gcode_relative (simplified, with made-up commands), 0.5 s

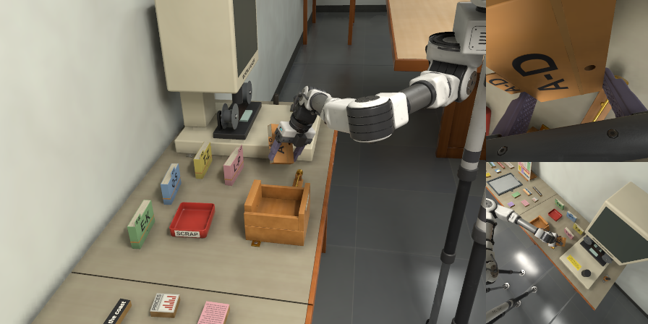R 689 -12 88, 41 -2 -91, -74 -59 -32, 74. Base. Camera 439 1265 821, 25 -83 -50, -97 -26 -6

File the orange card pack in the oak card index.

G91 G1 X60.1 Y22.2 Z-20.5 A-24.9 B-8.9 C20.3 S64.7
